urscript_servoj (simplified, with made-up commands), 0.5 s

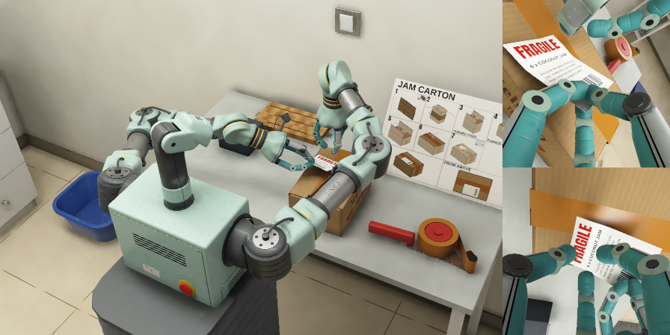R joints 96 18 -81 68 -133 128 20, 592 -102 191, -1 2 -100, -97 25 2, 24, tips 0 -20 147, 17 10 147, -17 10 147. L joints 77 34 -81 114 -127 40 -5, 519 -66 169, 33 -83 -46, -4 -49 87, 0, tips 0 5 145, 8 -1 146, -4 -5 146. Torso joints 302. Base. Camera -724 -737 1380, 62 44 -65, 52 -85 -7
right: servoj([1.6781, 0.3066, -1.4077, 1.1847, -2.3223, 2.2282, 0.3534])
right: rq_move(212)
right: set_thumb([0.000, -0.020, 0.147])
right: set_index([0.017, 0.010, 0.147])
right: set_middle([-0.017, 0.010, 0.147])
left: servoj([1.3367, 0.5876, -1.4127, 1.9859, -2.2099, 0.6976, -0.0796])
left: rq_move(255)
left: set_thumb([0.000, 0.005, 0.145])
left: set_index([0.008, -0.001, 0.146])
left: set_middle([-0.004, -0.005, 0.146])
set_torso([0.302])
set_base([0.000, 0.000, 0.0000])

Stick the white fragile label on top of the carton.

right: servoj([1.5160, 0.3408, -1.3099, 1.4175, -2.4437, 2.2293, 0.7355])
right: rq_move(211)
right: set_middle([-0.018, 0.010, 0.147])
left: servoj([1.3036, 0.5851, -1.4317, 1.9688, -2.1284, 0.7006, -0.0883])
left: rq_move(206)
left: set_thumb([0.000, -0.016, 0.130])
left: set_index([-0.020, 0.012, 0.123])
left: set_middle([0.021, 0.013, 0.123])
set_base([0.000, 0.000, 0.0002])
